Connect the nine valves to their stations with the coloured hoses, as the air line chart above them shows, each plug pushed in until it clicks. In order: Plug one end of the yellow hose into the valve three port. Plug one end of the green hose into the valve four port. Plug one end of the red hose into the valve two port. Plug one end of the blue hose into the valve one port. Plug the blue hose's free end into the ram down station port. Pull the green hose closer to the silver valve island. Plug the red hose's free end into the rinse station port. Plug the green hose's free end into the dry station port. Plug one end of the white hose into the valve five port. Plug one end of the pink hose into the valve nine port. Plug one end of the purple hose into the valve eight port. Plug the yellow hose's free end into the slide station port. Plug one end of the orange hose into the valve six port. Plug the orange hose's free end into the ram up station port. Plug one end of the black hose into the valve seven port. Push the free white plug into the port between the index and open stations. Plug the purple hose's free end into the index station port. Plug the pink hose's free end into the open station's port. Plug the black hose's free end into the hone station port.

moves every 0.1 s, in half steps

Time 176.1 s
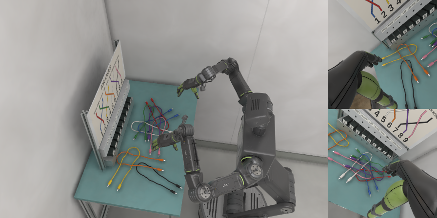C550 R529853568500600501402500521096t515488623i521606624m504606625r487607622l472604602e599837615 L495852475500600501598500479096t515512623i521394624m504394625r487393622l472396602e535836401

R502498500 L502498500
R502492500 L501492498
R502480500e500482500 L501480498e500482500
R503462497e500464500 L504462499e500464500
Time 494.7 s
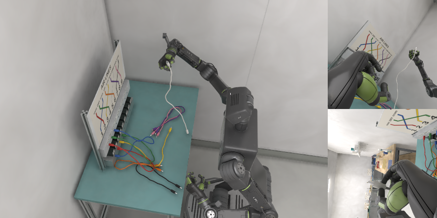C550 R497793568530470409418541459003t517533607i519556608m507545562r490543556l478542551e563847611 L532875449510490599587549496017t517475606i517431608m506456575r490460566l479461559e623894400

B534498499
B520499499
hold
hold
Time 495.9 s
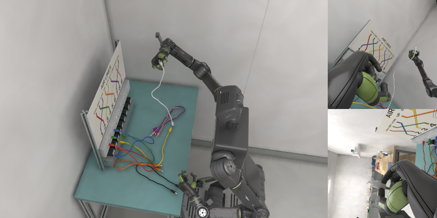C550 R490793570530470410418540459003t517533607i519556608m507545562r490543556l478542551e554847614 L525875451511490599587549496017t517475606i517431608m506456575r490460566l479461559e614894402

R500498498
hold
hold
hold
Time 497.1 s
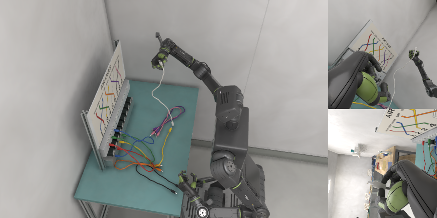C550 R490793570530470410418540459003t517533607i519556608m507545562r490543556l478542551e554847614 L524875451510490599587549496017t517475606i517431608m506456575r490460566l479461559e614894402

R509496482506500501500
R517494470511500504500
R524494455518500507500
R525496442522500506500
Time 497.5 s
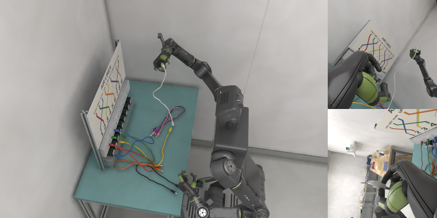C550 R494793563531480407417541463003t517533607i519556608m507545562r490543556l478542551e555846614 L524875451510490599587549496017t517475606i517431608m506456575r490460566l479461559e614894402

R520508427524500508500
R512522414526502507500
R504538404529504505500
R498550396529504503500t499508495i503485490m500500501
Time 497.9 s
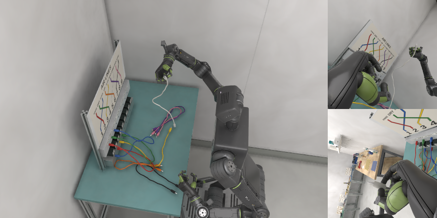C550 R496800544530500405414544473003t517533607i519556608m507545562r490543556l478542551e554844614 L524875451510490599587549496017t517475606i517431608m506456575r490460566l479461559e614894402

R495562399527506501500
R491574402522506500500t500511493i504483488e484498493
R488580409518508497500t501514491i504481485
R486588415513510491500t502516489i505479483
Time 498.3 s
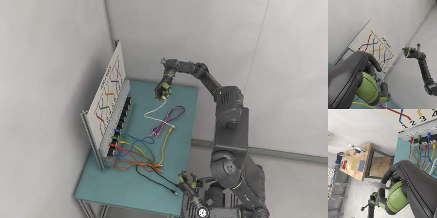C550 R493817523526515405414548484003t517533607i519556608m507545563r490543556l478542551e551844612 L524875450511490599587549496017t517475606i517431608m506456575r490460566l479461559e614894402

R481594424506512487500t502519488i505477481
R477600433502514479500t503521486i506476479
R474604448497518474500
R468608463494522471500
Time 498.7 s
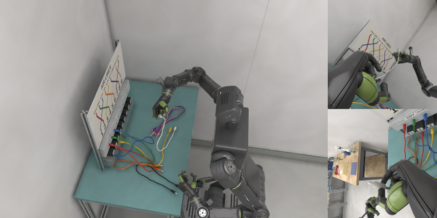C550 R488839510517511402421561493002t517533607i519556608m507545563r490543556l478542551e547850610 L524875450510490599587549496017t517475606i517431608m506456575r490460566l479461559e614894402

R464608484492528467500
R460608506493532465500
R457600529496534468500e522516508
R456594545501536471500e524510510
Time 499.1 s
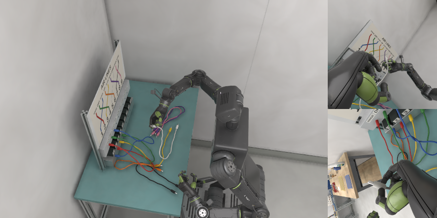C550 R478862512496505400438579507002t517534607i519556608m507545563r490543556l478542551e549856610 L524875450510490599587549496017t517475606i517431608m506456575r490460566l479461559e614894402

R458592557505538473500
R461590562509536474500
R464586568514532477500
R467586572521530480500
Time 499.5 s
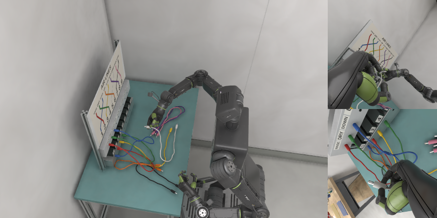C550 R470880525475513404456586524002t517534607i519556608m507545563r490543556l478542551e554858611 L524875450510490599587549496017t517475606i517431608m506456575r490460566l479461559e614894402

R468588575525528481500
R470586575529526480500
R467586572529524480500
R462584566527522481500
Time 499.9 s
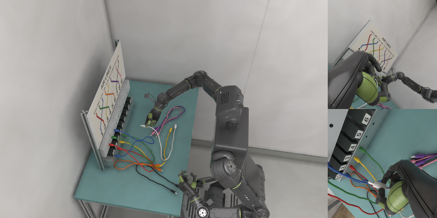C550 R462903544459539417478584550002t517534607i519556608m507545563r490543556l478542551e553860611 L524875450510490599587549496017t517475606i517431608m506456575r490460566l479461559e614894402

R453584560525524481500
R445576551523526481500
R442568536515526485500
R439554520508526488500e445514458
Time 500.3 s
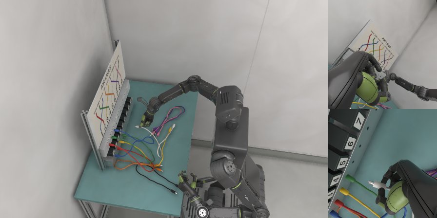C550 R451918554452554430496578563002t517534607i519556608m507545563r490543556l478542551e543864604 L524875450510490599587549496017t517475606i517431608m506456575r490460566l479461559e614894402

R444544507505524493500e449510459
R449532502501522496500e456512460
R461522499499516496500
R471516499500512498500
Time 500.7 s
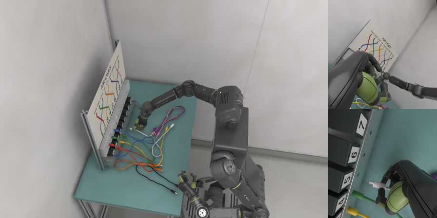C550 R439927556445557440510577563002t517534607i519556608m507545563r490543556l478542551e534866596 L524875450510490599587549496017t517475606i517431608m506456575r490460566l479461559e614894402

R485506499t502519487i505476480
Rt502514491i505479484m500500499r500501499l500501499
R502498500500502500500t501510493i504483487m500501498r500501498
R502498500t500506496i503486491r500501499
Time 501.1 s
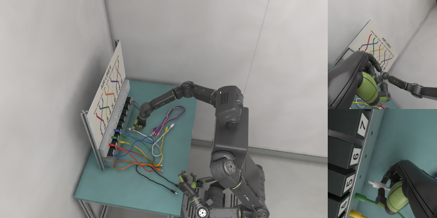C550 R438928556443557441512577563003t517533607i519556608m507546561r490544555l477543550e532867594 L524875450510490599587549496017t517475606i517431608m506456575r490460566l479461559e614894402

hold
Rm500499501r500500501
R498498500500498498500
R494498501499498496500
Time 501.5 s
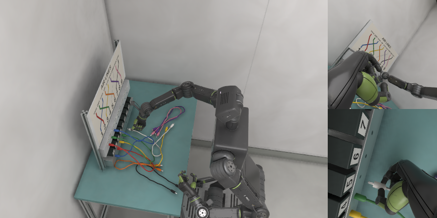C550 R438928556444558441512577563003t517533607i519556608m507545562r490544555l477543550e532867593 L524875450510490599587549496017t517475606i517431608m506456575r490460566l479461559e614894402

R489500504499496494500
R489500504498496492500
R488500502500496492500t500507495l501499501
R489500504501498494500
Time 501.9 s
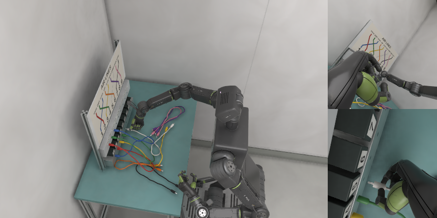C550 R435928556448560439515576563003t517533607i519556608m507545562r490544555l478542550e529866590 L524875450510490599587549496017t517475606i517431608m506456575r490460566l479461559e614894402

R490500502499498494500
R494498503499498494500
hold
R500498500
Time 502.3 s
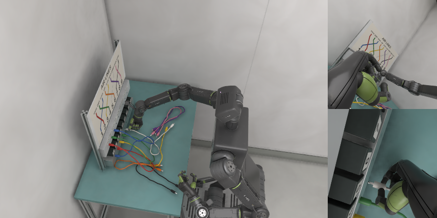C550 R434929557452562438517576562003t517533607i519556608m507545562r490544556l478542551e526866587 L524875450510490599587549496017t517475606i517431608m506456575r490460566l479461559e614894402

R500498500
hold
hold
hold
R500498502
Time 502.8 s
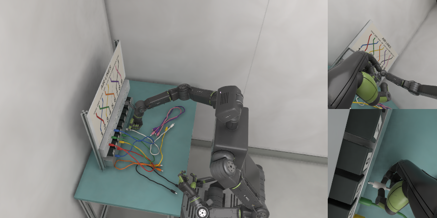C550 R434929557451562438517576563003t517533607i519556608m507545562r490544556l478542551e526866587 L524875450510490599587549496017t517475606i517431608m506456575r490460566l479461559e614894402

R499498504
R497498505
R494498503
R492498502
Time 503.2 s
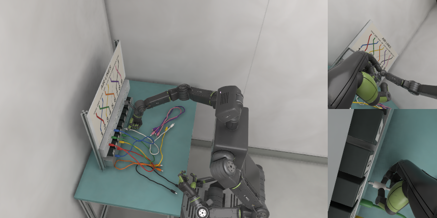C550 R433929558451562438517576563003t517533607i519556608m507545562r490544556l478542551e525866586 L524875450510490599587549496017t517475606i517431608m506456575r490460566l479461559e614894402

R494498499
hold
hold
R496498501500502502500t501511493i504483488
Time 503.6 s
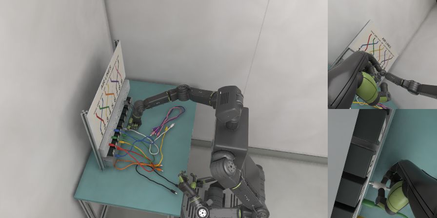C550 R432929558451562438517576563003t517533607i519556608m507545562r490544556l478542551e525866586 L524875450510490599587549496017t517475606i517431608m506456575r490460566l479461559e614894402

R492498502499504504500t500507495i503486491
R488498502493506507500t501510494i504484489
R486496503487506509500t502512492i504482486
R484494503482506510500t503515491i505480485
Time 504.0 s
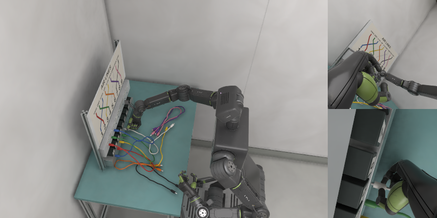C550 R430929558447558438516579560003t516533607i519556608m507545562r490544556l478542551e525867586 L525875450511490599587549496017t517475606i517431608m506456575r490460566l479461559e614894402

R487492505482506510500t503518489i505478483
R487488505495504505500t504520487i506476480
R484486503510502498500t504521486i506475479
R484488501524500495500
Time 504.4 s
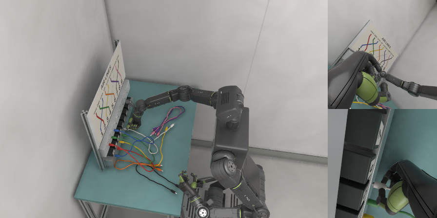C550 R430928558444552436515583554002t516533606i519556608m507545562r490544556l478542551e526867586 L525875450510490599587549496017t517475606i517431608m506456575r490460566l479461559e614894402

R482492501531500494500i506475479
R482496501535500493500
R482498501535500493500t505521485i506476481
R482494501529500492500
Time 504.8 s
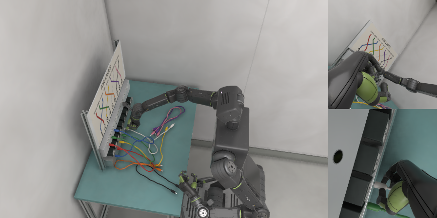C550 R429929558448570451520565573002t516534606i519557608m507545562r490544556l478542551e520863581 L525875450511490599587549496017t517475606i517431608m506456575r490460566l479461559e614894402

R484490503519500494500
R484486503500500500500
R484484503483500507500
R482488503472500512500
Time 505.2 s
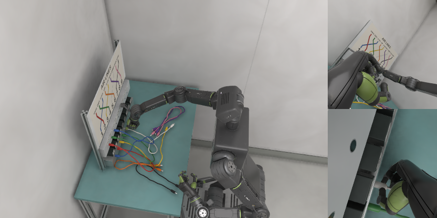C550 R428928558449572453521563574001t516535606i518557608m507545562r490544556l478542551e520863579 L525875450511490599587549496017t517475606i517431608m506456575r490460566l479461559e614894402

R480492504466500513500
R480494504462500513500
R478494504464500513500
R478490504476500511500
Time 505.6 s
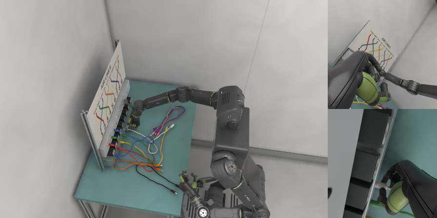C550 R428928558445554437517581556001t515535606i518557608m507545562r490544556l478542551e524867584 L525875450511490599587549496017t517475606i517431608m506456575r490460566l479461559e614894402

R476486505
R476484505504500501500
R478482502516500499500
R486488503518502501500
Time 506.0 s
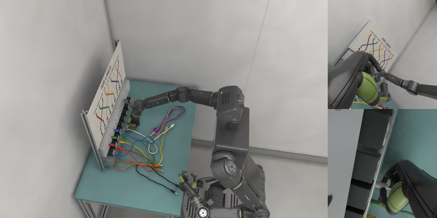C550 R428928558445554437517582555001t514536605i518558608m507545562r490544556l478542551e523866583 L525875450510490599587549496017t517475606i517431608m506456575r490460566l479461559e614894402

R494494501515504503500
R500500502509504504500
R504504501505504505500
R504504501501504504500
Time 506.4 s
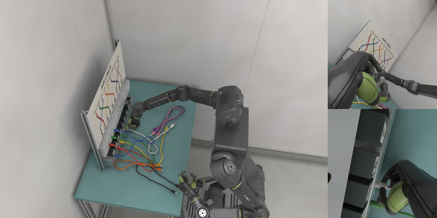C550 R428928558441559444517576562001t516535606i518558608m507545562r490544556l478542551e525866585 L524875450510490599587549496017t517475606i517431608m506456575r490460566l479461559e614894402

R504504501
R504504501500502500500
hold
hold
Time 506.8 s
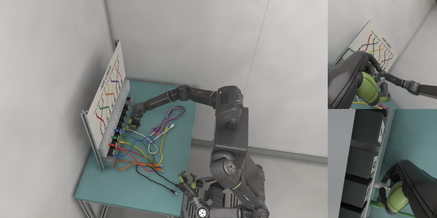C550 R428928558440558445517577562001t516535606i518558608m507545562r490544556l478542551e525866586 L524875450510490599587549496017t517475606i517431608m506456575r490460566l479461559e614894402

Rt503517490i504480486
Rt501506497i502492496
Rt500499500i500501500
Rt500497500i499503500
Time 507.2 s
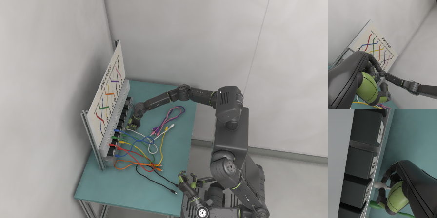C550 R428928558440558445517577562003t516534606i519559609m507545562r490544556l478542551e525866586 L524875450510490599587549496017t517475606i517431608m506456575r490460566l479461559e614894402

Rt500495501i499505499
Rt500489501i498512499m500499505r500498503l500499504
Rt500488501i498510499m500498507r500496504l500499503
Rt501493499i499506499m500498508r500498504l501498506
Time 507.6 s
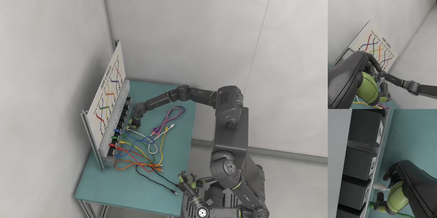C550 R428929558440558445517576562020t516522607i517570608m507543568r490541559l478541554e525866586 L524875450510490599587549496017t517475606i517431608m506456575r490460566l479461559e614894402

Rt501500499m500500506r500499503l500500503
Rt501503499i500499500m500501505l500501503
Rt500503500r500501504l500500502
hold
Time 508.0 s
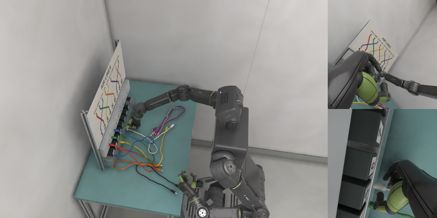C550 R428929558440558445517577562017t517524606i517569608m507544573r490541563l478540558e525866586 L524875450510490599587549496017t517475606i517431608m506456575r490460566l479461559e614894402

R502496502
R510486510502498498500r500500502l501500501
R520474519501496494500l501500501
R532464520500492490500r500499501
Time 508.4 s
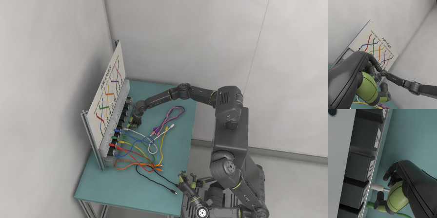C550 R431926561443560444518576563017t517525607i517569608m507544574r490541565l479540559e527865588 L524875450510490599587549496017t517475606i517431608m506456575r490460566l479461559e614894402

R544456518500490488500r500499501l500499501
R559448509497486484500
R572444502494482481500
R585438498490478478500
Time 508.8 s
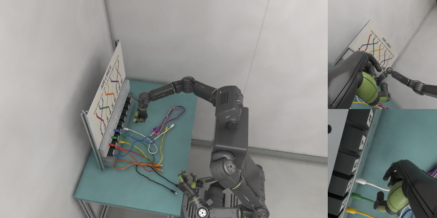C550 R445915562458565437521575563017t517525607i517569608m507544574r490540566l478539560e532859597 L524875450511490599587549496017t517475606i517431608m506456575r490460566l479461559e614894402

R593434494488474478500
R596432492486472478500
R596434492486472480500
R588440491487474484500
